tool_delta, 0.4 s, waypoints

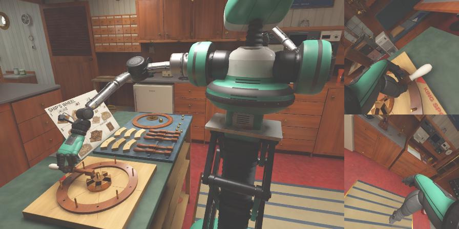R 549 86 1368, 0 100 0, 43 0 91, 96, tips 15 -12 123, 21 106 124, 4 106 125, -13 107 122, -28 104 102. L -417 466 693, -7 100 4, 27 -2 96, 14, tips 15 -31 125, 23 -60 126, 6 -60 122, -10 -43 56, -22 -42 51. Base. Camera 558, -1 34 94, 100 2 0

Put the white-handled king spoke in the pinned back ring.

R500500500 L502500504499500500486t502481494i499509497m499507497r500501500l501501500
